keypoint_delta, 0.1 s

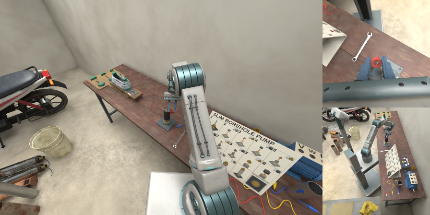R 72 589 528, -3 85 -52, -100 1 7, 23. Base. Camera 794, 0 73 69, 100 0 0

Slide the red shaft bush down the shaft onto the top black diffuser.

R479485535490501501509500499 B500500500
